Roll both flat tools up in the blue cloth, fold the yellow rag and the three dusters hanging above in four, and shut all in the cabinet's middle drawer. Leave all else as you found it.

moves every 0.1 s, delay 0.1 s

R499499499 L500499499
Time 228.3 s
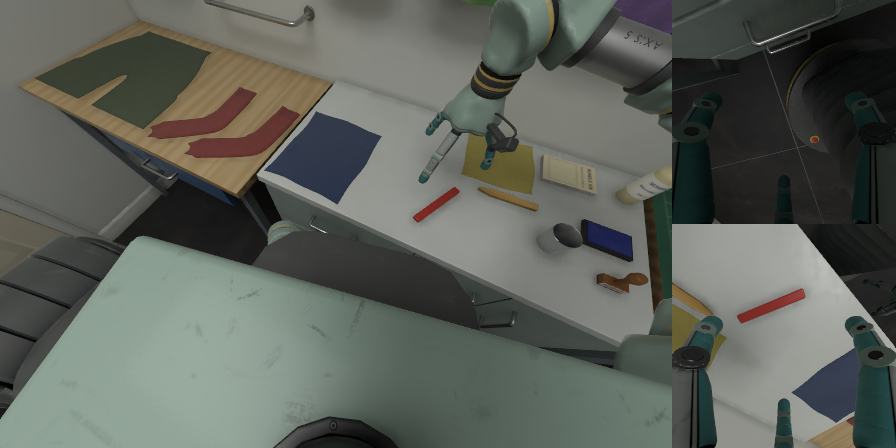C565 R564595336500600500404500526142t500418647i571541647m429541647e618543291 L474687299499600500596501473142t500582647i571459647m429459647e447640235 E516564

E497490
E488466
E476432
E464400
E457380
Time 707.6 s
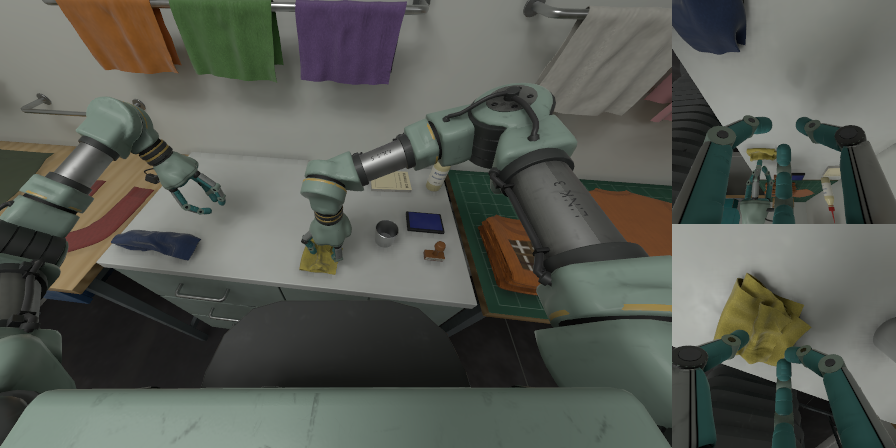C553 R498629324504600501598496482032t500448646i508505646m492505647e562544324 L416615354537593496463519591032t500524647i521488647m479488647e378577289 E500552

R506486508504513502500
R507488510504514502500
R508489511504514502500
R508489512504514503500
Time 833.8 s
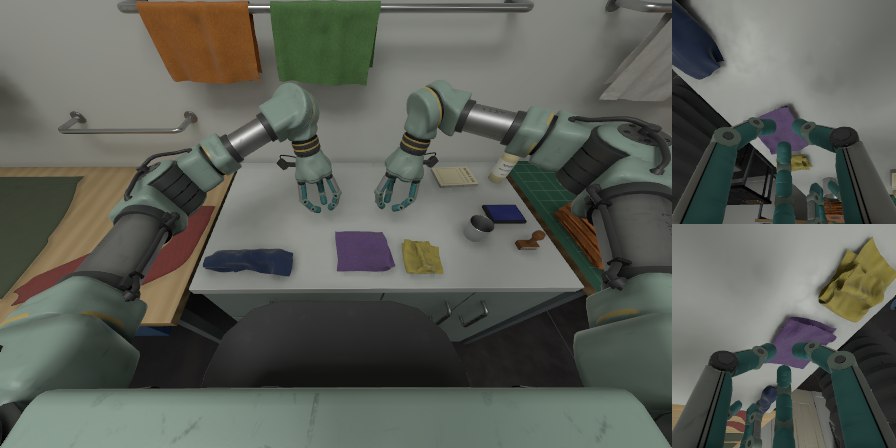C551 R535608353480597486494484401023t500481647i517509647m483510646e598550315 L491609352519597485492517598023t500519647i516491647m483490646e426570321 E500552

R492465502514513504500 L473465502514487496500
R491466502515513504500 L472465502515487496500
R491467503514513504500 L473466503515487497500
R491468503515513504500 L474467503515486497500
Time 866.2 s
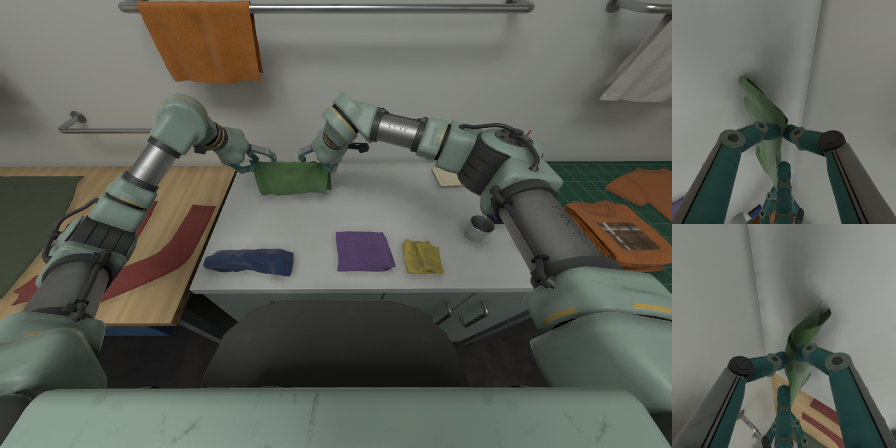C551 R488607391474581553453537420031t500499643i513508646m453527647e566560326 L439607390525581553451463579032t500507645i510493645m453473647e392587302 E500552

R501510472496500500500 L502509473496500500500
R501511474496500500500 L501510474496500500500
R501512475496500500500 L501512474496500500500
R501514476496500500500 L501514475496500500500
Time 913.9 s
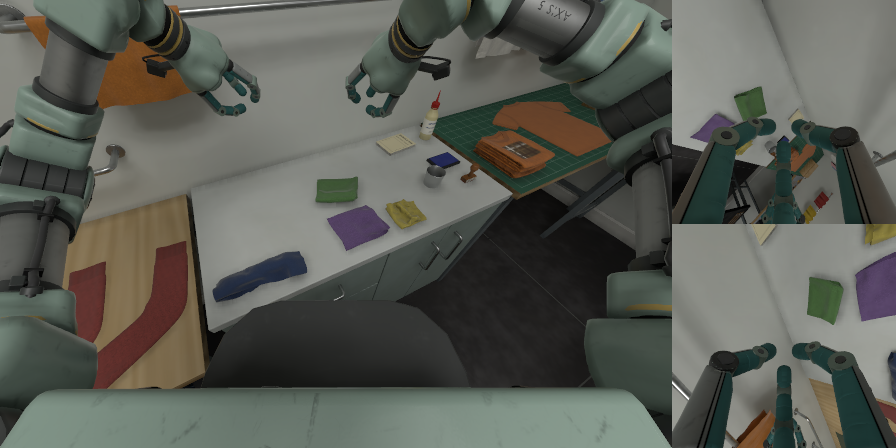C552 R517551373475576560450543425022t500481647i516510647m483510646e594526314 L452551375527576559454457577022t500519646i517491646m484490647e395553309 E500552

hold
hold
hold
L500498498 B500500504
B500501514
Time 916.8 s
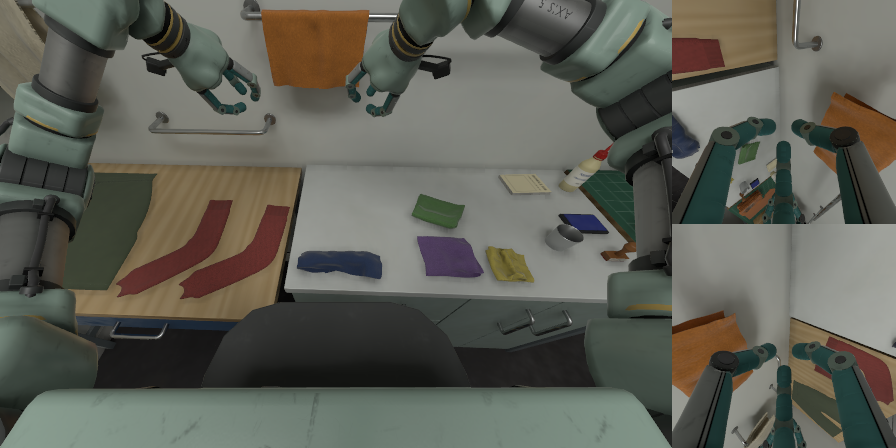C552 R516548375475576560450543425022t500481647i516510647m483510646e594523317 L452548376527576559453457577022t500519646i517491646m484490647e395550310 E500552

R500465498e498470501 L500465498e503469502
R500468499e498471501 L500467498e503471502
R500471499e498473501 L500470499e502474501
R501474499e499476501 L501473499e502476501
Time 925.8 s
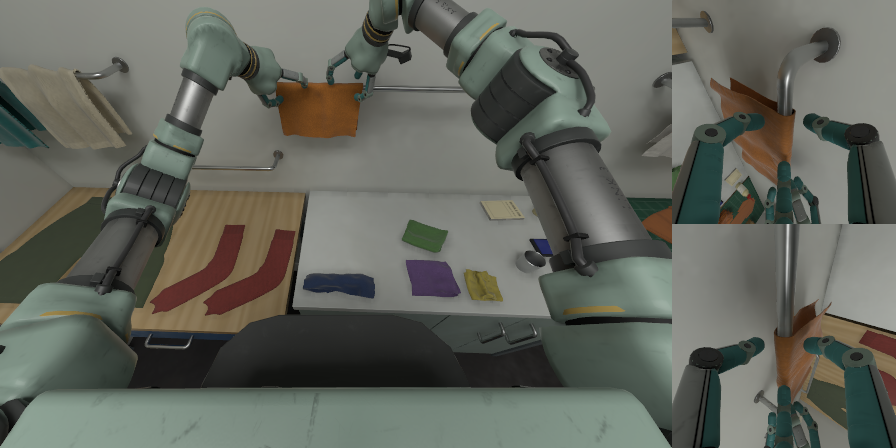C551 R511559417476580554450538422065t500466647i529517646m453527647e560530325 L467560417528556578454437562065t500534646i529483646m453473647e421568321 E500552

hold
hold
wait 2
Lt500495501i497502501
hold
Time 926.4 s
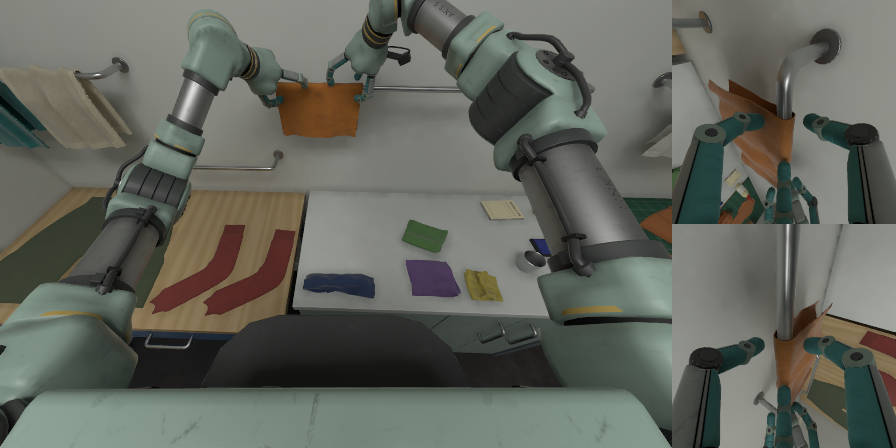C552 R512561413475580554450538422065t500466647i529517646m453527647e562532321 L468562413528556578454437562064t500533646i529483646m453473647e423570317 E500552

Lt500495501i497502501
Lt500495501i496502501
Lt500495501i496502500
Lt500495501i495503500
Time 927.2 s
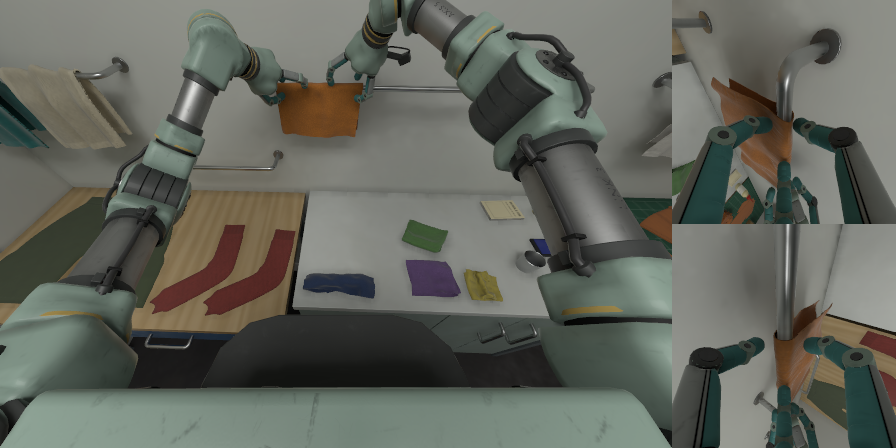C552 R512561413475580554450538422065t500466647i529517646m453527647e562532321 L468562413528556578454436562048t500519648i519489647m453473647e423570317 E500552

Lt500491497i495503499
Lt500491497i495503499
Lt500491497i495504498
L501501498t500491497i495504498
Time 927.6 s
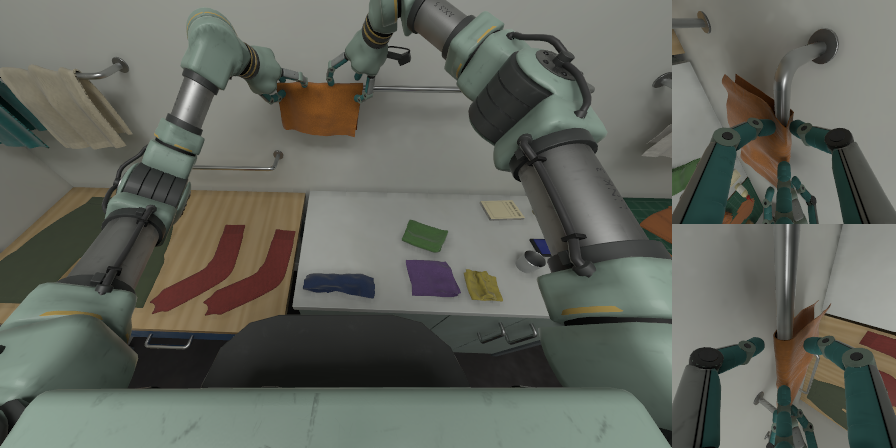C552 R512561412475580554450538422065t500466647i529517646m453527647e562532321 L468561413528555578454436562043t500515647i516490647m453473647e423570317 E500552

Lt500491497i495505498
Lt500491497i495505498
Rt500502500i498499500 Lt500491497i495505498
Rt500504502i497498501 Lt500491496i495505498
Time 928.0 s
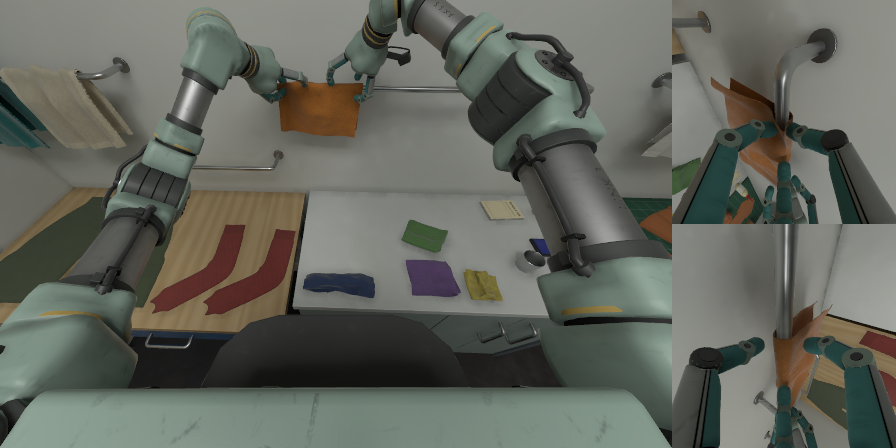C552 R512561413475580554450538422065t500466647i529517646m453527647e561532322 L468561413528555579454436561036t500509646i513491646m453473647e423570317 E500552

Rt500505501 Lt500491496
Rt500505501i497498501 Lt500491496i495507497
Rt500505501i496498500 Lt500491496
Rt500505501i495497500 Li495508496
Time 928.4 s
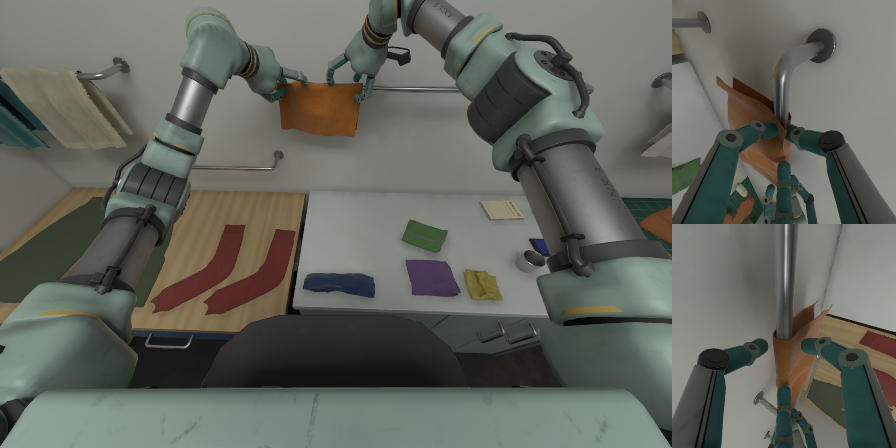C552 R512561413475580554450538422059t500472648i526515648m453527647e561532322 L468561413528555579454436561035t500506645i512490646m453473647e423570317 E500552

Rt500507500i495497500
Rt500508498i495497499
Rt500509498i495497499
Rt500508498i495497499
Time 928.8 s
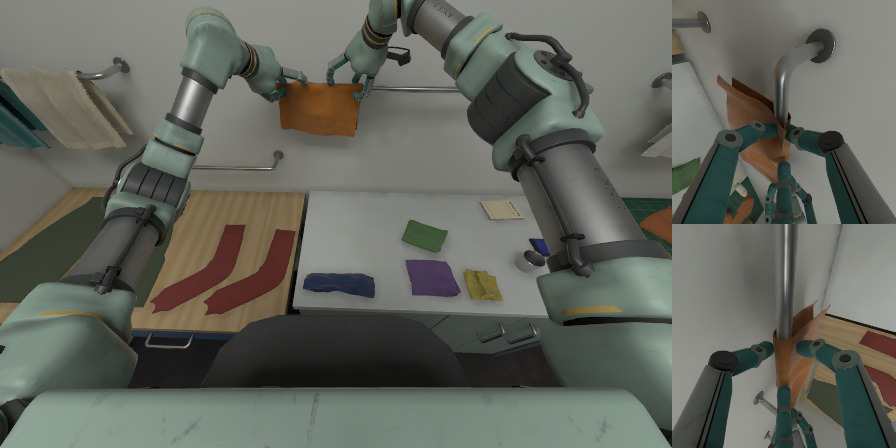C552 R512561413475580554450538422049t500481648i520512647m453527647e561532322 L468560413528555579454436561035t500506645i512490646m453473647e423570317 E500552

Rt500508498i495497499
Rt500508498i495497499
Rt500508497i495497498
Rt500509497i495496498
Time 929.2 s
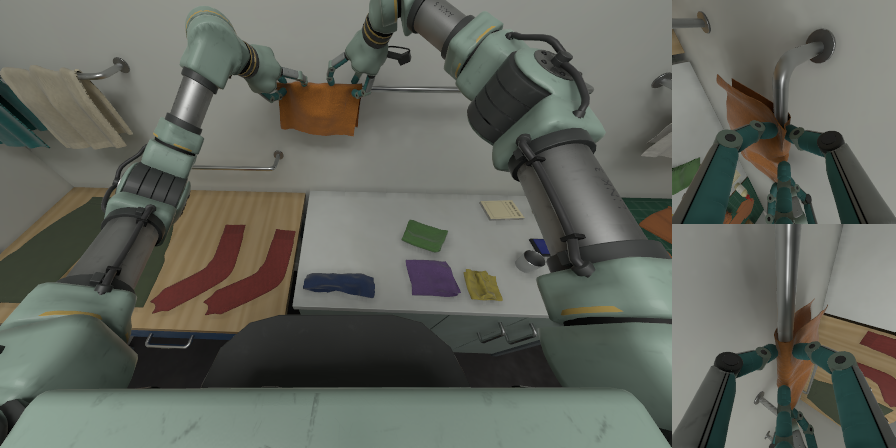C552 R513561413476580555450538422043t500484648i516510647m453527647e561532322 L468560413528555579454436561035t500506645i512490646m453473647e423570317 E500552

Rt500509497i495496498
Rt500509497
Rt500510496i495495498
Rt500511495
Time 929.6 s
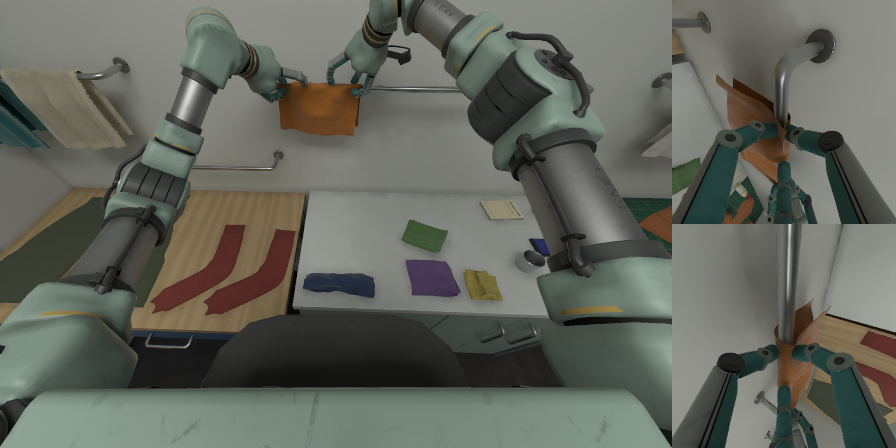C552 R513560413476580555450538422041t500486648i514511646m453527647e561532322 L467560413528555579454436561035t500506645i512490646m453473647e423570317 E500552

Rt500512494i495495498
Rt500512494i495495498
Rt500511494i495494498
Ri496494497
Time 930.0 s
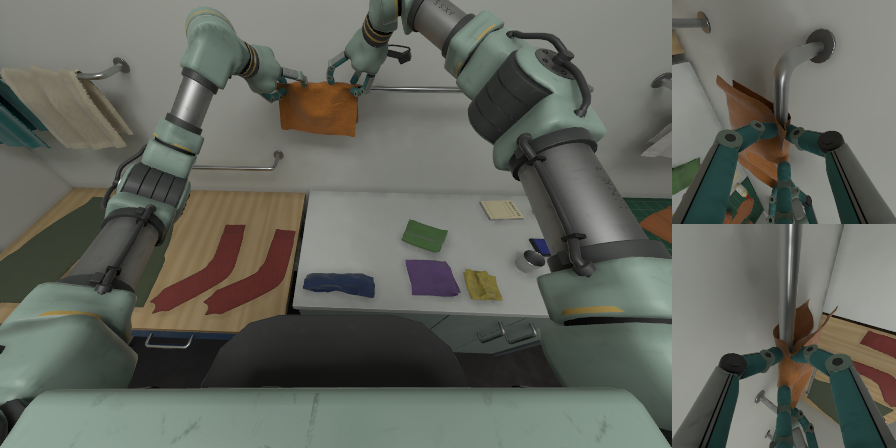C551 R512558417476580555450538422036t500491645i511510646m453527647e560530326 L467558418528555578454436562034t500506645i512490646m453473647e421568322 E500552

Ri495494497
Rt500508496
R501503498i496491496 L501504500
R501502498 L501503499
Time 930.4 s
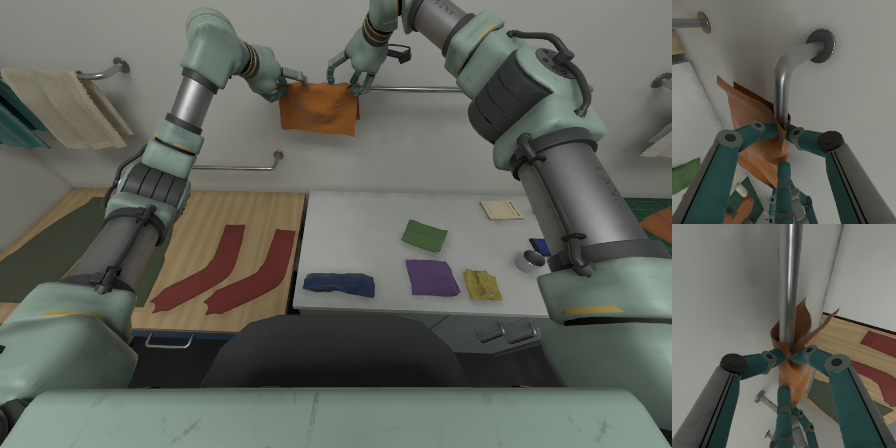C552 R512560413475580555450538422035t500493644i511510646m453527647e561532322 L467561413528555579454436561034t500506645i512490646m453473647e423570318 E500552

R501502497 L501503498
R501501497500501500500i496492497 L500502497
R502500496 L500502497
R502499496 L500501496
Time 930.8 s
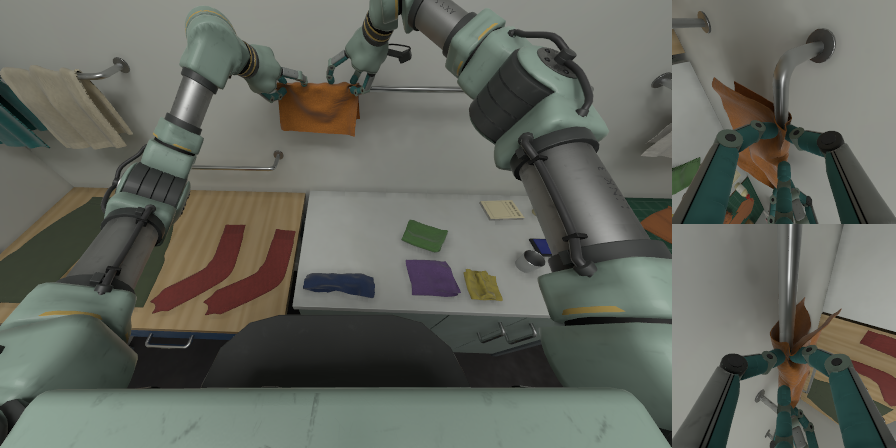C552 R512560413476580555450538422034t500493644i511509646m453527647e562532322 L467560413528555579454436561034t500506645i512491646m453473647e422570317 E500552

R502499496500500500500 L500500496
R502498496 L500500496499500500500
R502497496 L499499496
R501496496 L499498496
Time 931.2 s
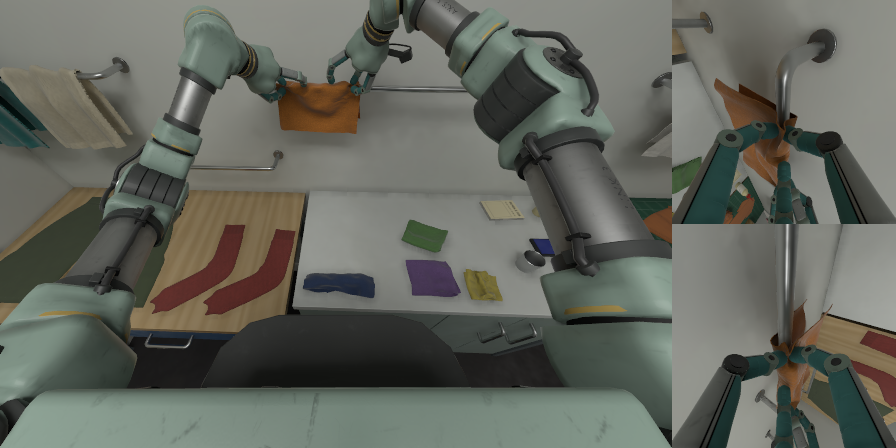C551 R512557416476580555449538423033t500496643i511509645m453527647e562529325 L466558416528556578454436562032t500504644i511491645m453473647e420568322 E500552

R501496495 L499497496
R501496495 L500496495
R502496495 L500496495
R502495495501500500500 L500496495
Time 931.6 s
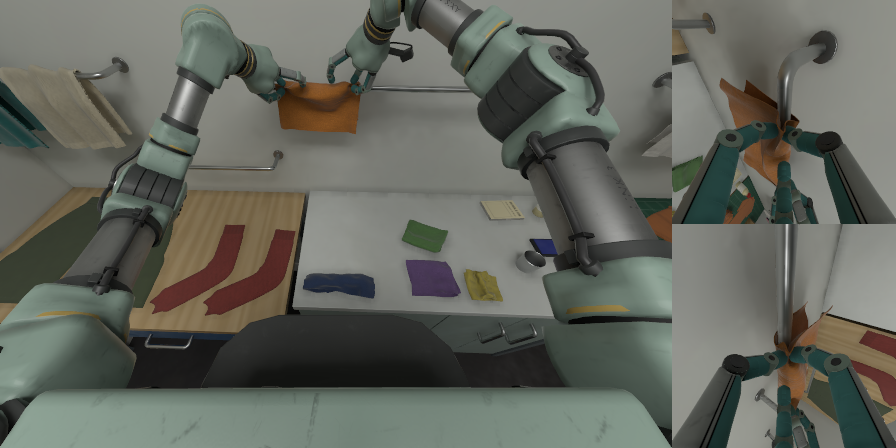C551 R512556415476580555450538423032t500496643i511509646m453527647e563529325 L466558415528556578454437562032t500504644i511491645m453473647e419568321 E500552

R502495495 L500496495499500500500
L500496495
R501496496 L500496495
R501496496 L500497496
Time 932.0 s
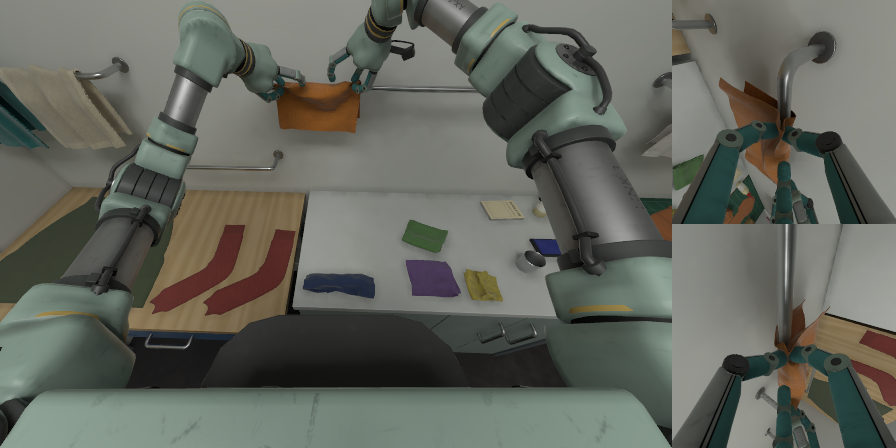C552 R513558410476580556450539423032t500496643i511508646m453527647e566531320 L467559409528556578453437562032t500503644i511491645m453473647e420570316 E500552

R501496495 L500497496
R501496495 L500497496
L500497496
L500497496
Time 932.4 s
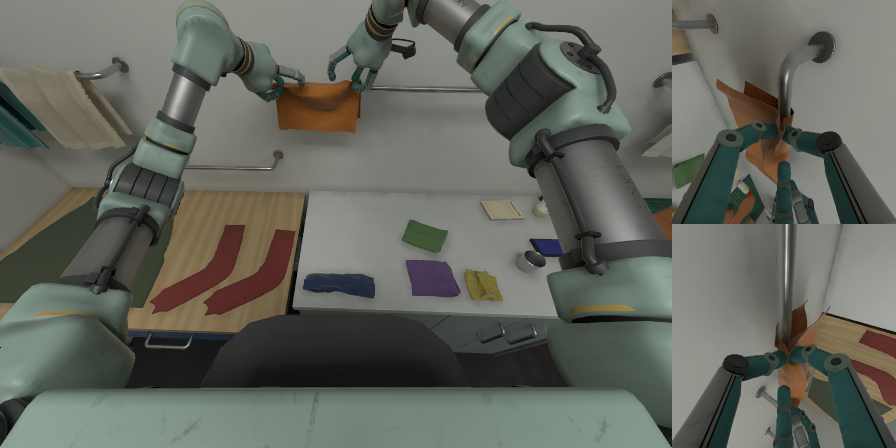C552 R513557409476579556450539423032t500496643i511508646m453527647e566530320 L466559409528557577454437563032t500503644i511491645m453473647e420569316 E500552

hold
hold
hold
hold
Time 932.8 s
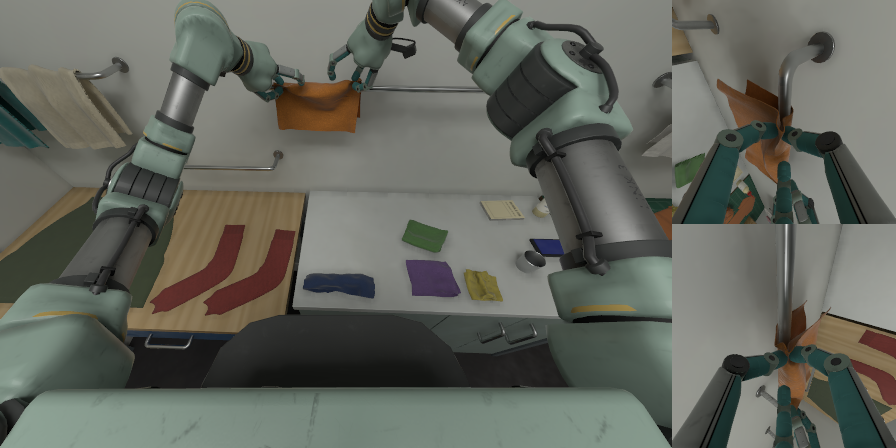C551 R512554413476579556450539423032t500496643i511508646m453527647e565528324 L465557413528557577454437563032t500503644i511491645m453473647e418567321 E500552

hold
hold
hold
hold
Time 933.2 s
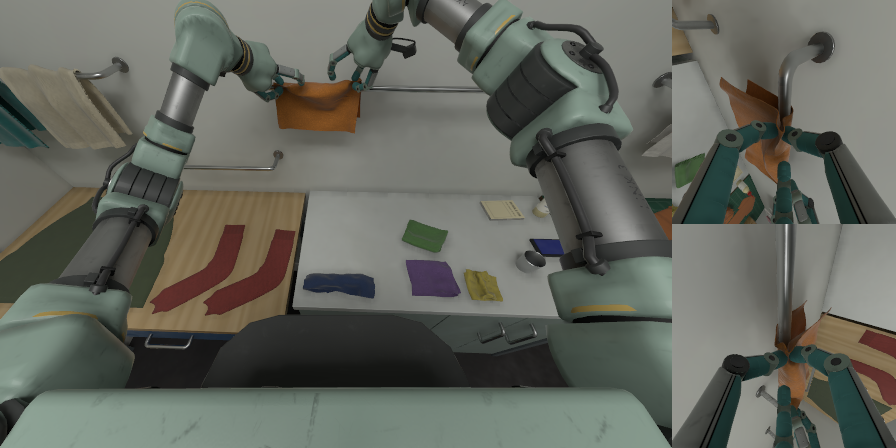C552 R513557409476579556450539423032t500496643i511508646m453527647e567530320 L466559408528557577453437563032t500503644i511491645m453473647e420569316 E500552

hold
hold
hold
hold
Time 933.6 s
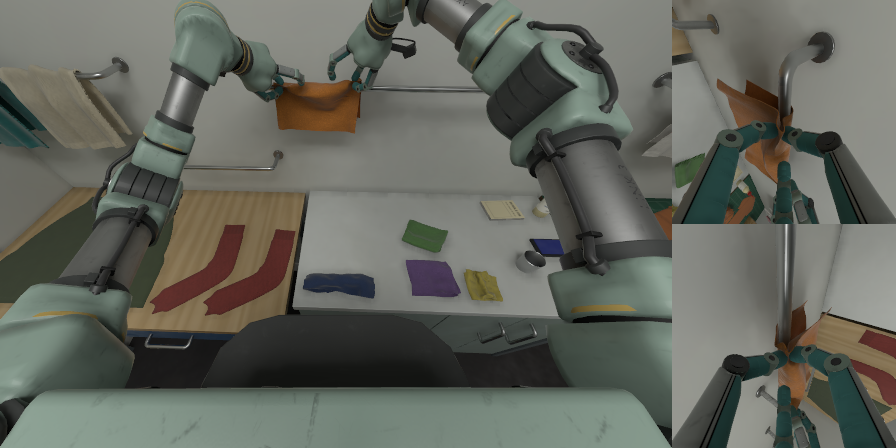C552 R513557409476579556450539423032t500496643i511508646m453527647e567530320 L466559408528557577453437563032t500503644i511491645m453473647e420569316 E500552

hold
hold
R501496495501500500500 L500495496499500500500
R501493492502500500500 L500492494498500500500
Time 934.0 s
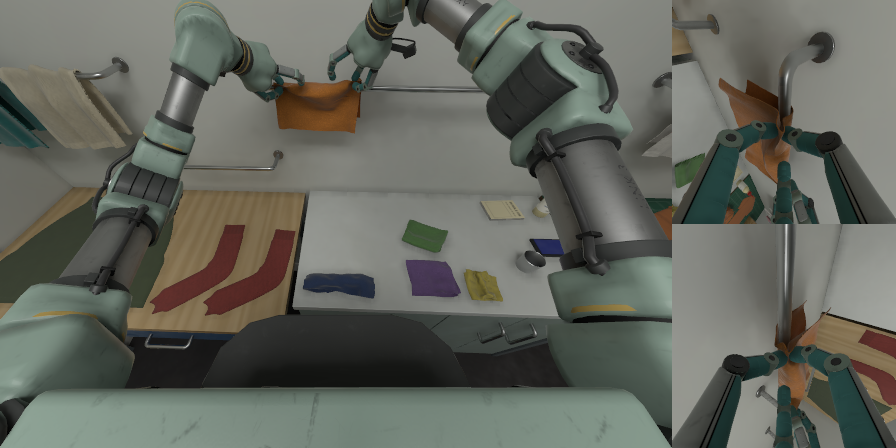C552 R513557409476579556450539423032t500496643i511508646m453527647e567530320 L466559408528557577453437563032t500503644i511491645m453473647e420569316 E500552

R501488487503500500500 L499486490497500500500
R501485483503500501500 L499482486496500500500
R501482478504500501500 L499477482495500500500e503483504
R501481476504500500500 L499476480494500500500
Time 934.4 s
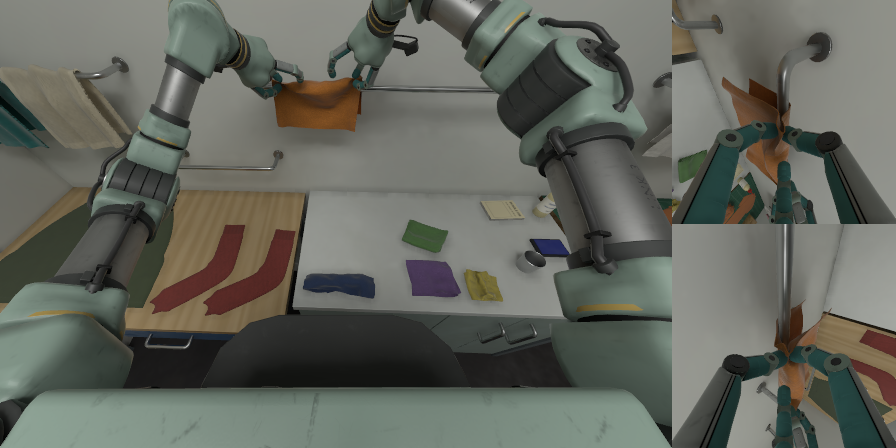C552 R513553406476578558450541424032t500496643i511508646m453527647e572529319 L466555405528559576453440565032t500503644i511491645m453473647e419565316 E500552

R501482475505500500500 L500477478493500500500
R501484475505500500500 L500480478493500501500
R501487475505500500500 L500483477493500501500
R501488474505500500500 L500486477493500501500
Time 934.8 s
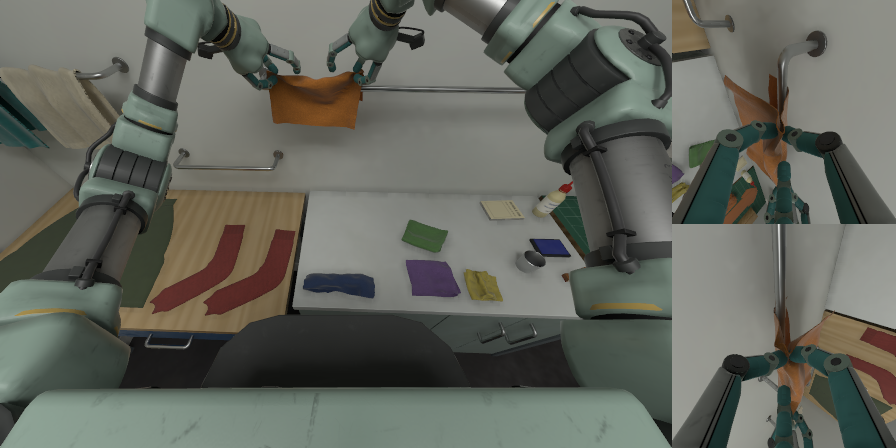C551 R513546403476574562449545427032t500496643i511508646m453527647e577524321 L464546404528565571454444569032t500503644i511491645m453473647e417557322 E500552

R501491474504500500500 L500488477493500500500
R501494473504500500500 L500492476494500500500
R502497474 L500495475496500500500
R502498474 L501498474
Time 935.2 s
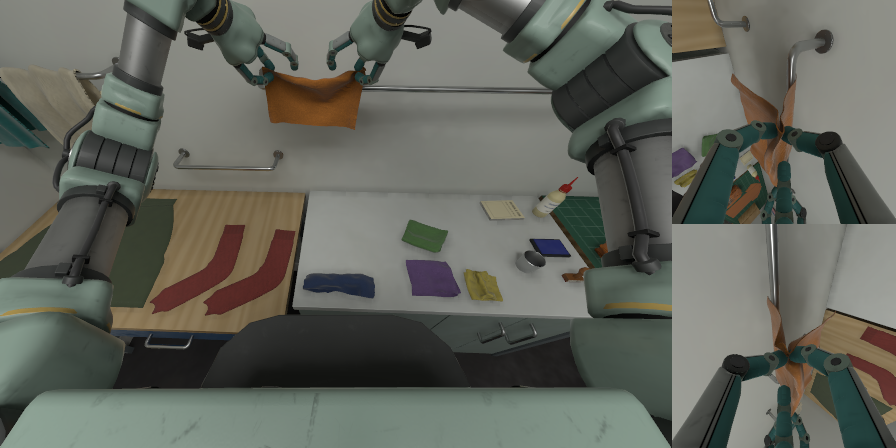C551 R513543396476572566449548429032t500496643i511508646m453527647e582523319 L464543398528569567454449572032t500503644i511491645m453473647e415553322 E500552

R504499474 L502499474
R504500473 L502500474499500500500
R505501473 L504501474
R505501472 L505501473
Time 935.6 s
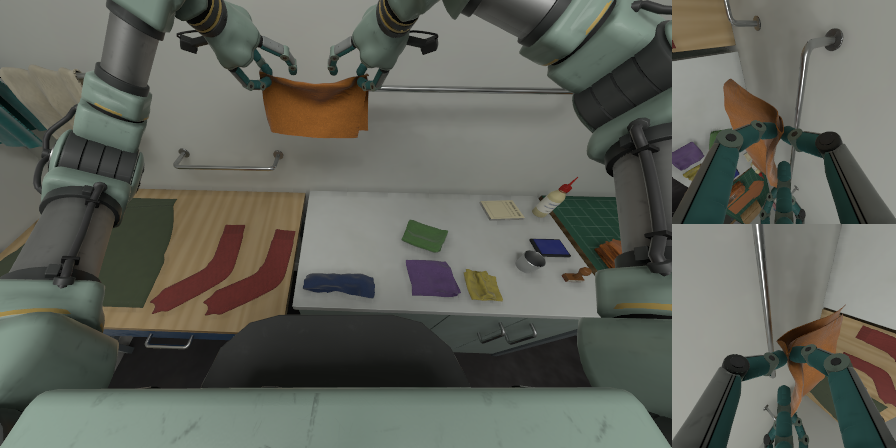C551 R514543388476571567449550430032t500496643i511508646m453527647e587523317 L465543390528570565454450573032t500503644i511491645m453473647e410552320 E500552

R506503473 L506503472e492504496
R506504473 L506504472
R506505475 L506505474
R506506477 L506506477
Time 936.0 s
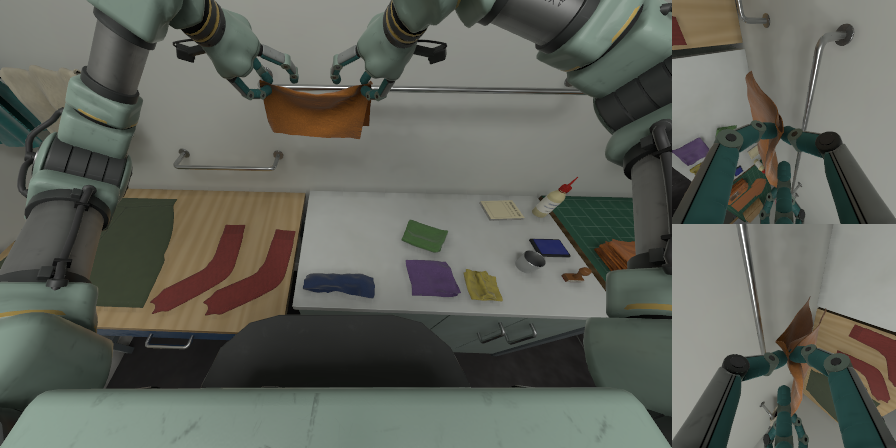C551 R516545379476571567449549430032t500496643i511508646m453527647e593523315 L466545381528570565453450573032t500503644i511491645m453473647e405552318 E500552

R505505482 L504505482
R504504487 L503504487
R502502492 L502502492
hold
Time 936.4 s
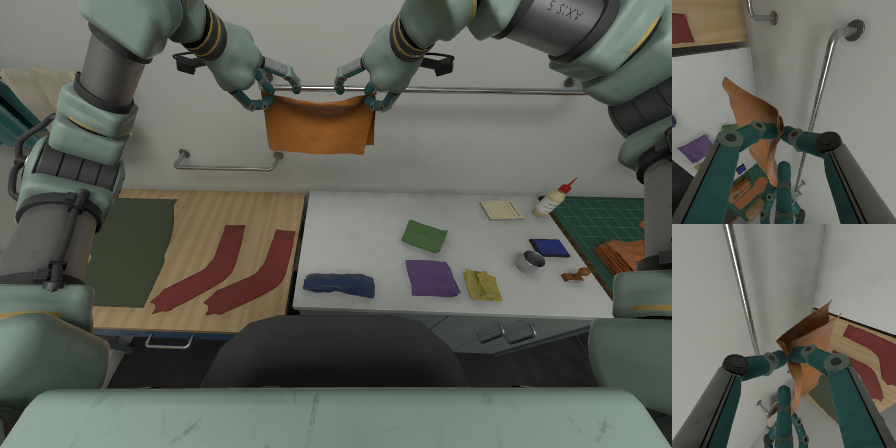C551 R517547374476571567449549429032t500496643i511508646m453527647e596523314 L468547375528570565454450573032t500503644i511491645m453473647e403553317 E500552

hold
hold
hold
hold
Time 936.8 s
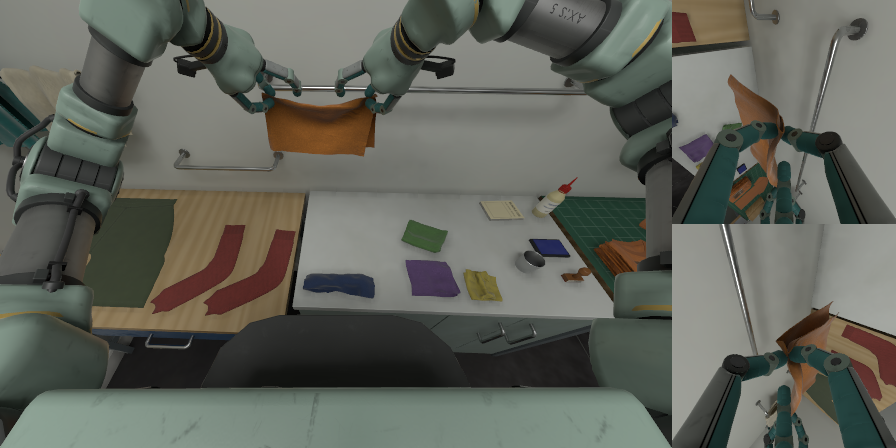C551 R517547373476571566449549429032t500496643i511508646m453527647e596523314 L468547375528571565454450573032t500503644i511491645m453473647e403553317 E500552

hold
hold
R500500498e498506502 L500499498e503504502
R500504498e498510502 L500503498e503508502
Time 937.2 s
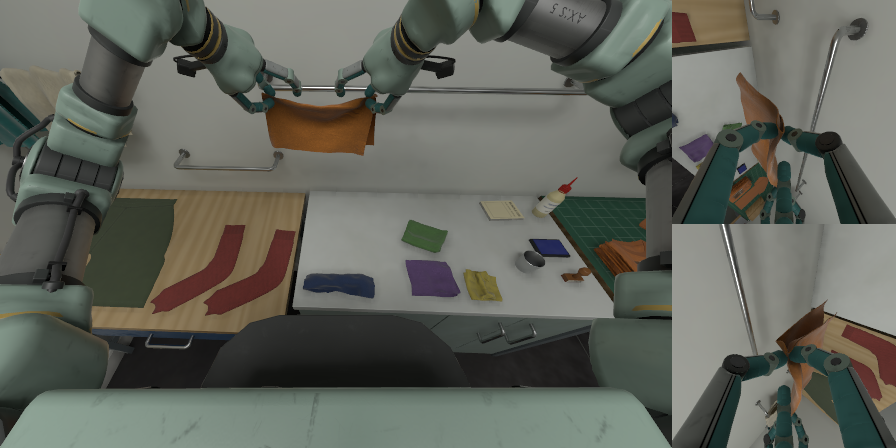C551 R517547373476571566449549429032t500496643i511508646m453527647e596523314 L468547375528571565454450573032t500503644i511491645m453473647e403553317 E500552

R500510498e498516502 L501510498e503514502
R500518499e499522501 L501518498e503521502
R500525499e499528501 L501525499e503529501
R500532499e500534502 L500532499e502535501
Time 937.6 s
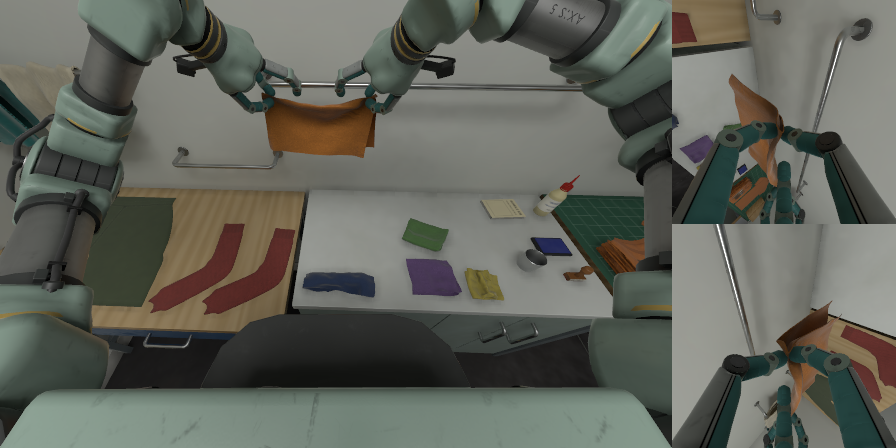C551 R517548373476571566449549429032t500496643i511508646m453527647e596525314 L468548375528571565454450573032t500503644i511491645m453473647e403554317 E500552

R501531499e500533502 L500531499e502534501
R501527499e500530501 L500527498e502530501
R500526498e499530501 L500526498e502529501
R500527498e499530501 L500526498e502530501
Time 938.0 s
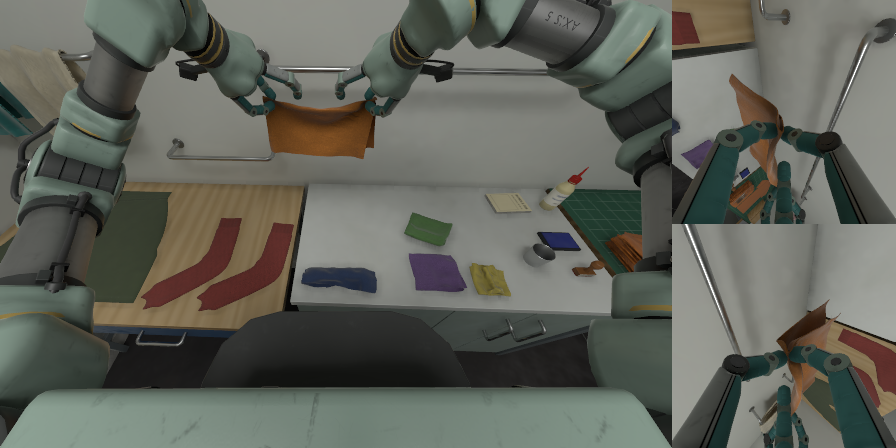C552 R517547373476571567449549429032t500496643i511508646m453527647e596523313 L468547375528571565454451574032t500503644i511491645m453473647e403552316 E500552

R500527498e499531501 L500527498e503531501
R500526498e499530501 L500526498e503530501
R500526499e499530501 L501526498e503530501
R500527499e499530501 L501526498e503530501
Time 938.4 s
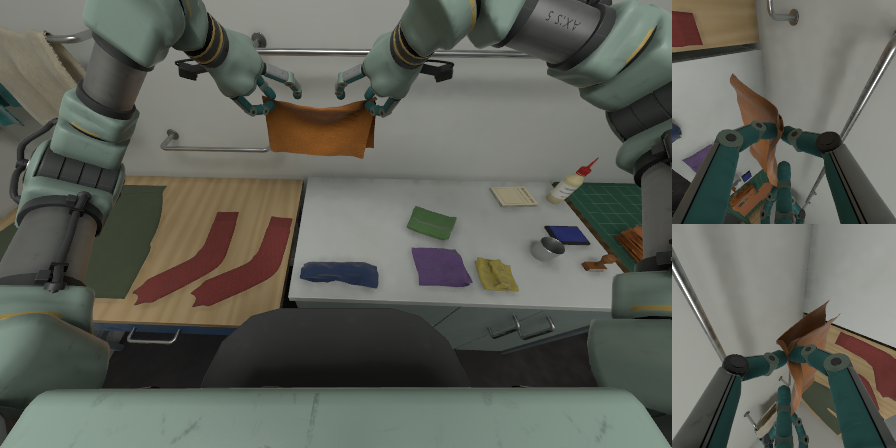C552 R515554372476571566450549429032t500496643i511508646m453527647e595531313 L466554373528571565453450573032t500503644i511491645m453473647e402561314 E500552

R500527499e499530501 L501526499e503529501
R500527498e499530501 L500526499e502530501
R500526498e499530501 L500526499e502529501
R500523498e499529501 L500524498e503528501
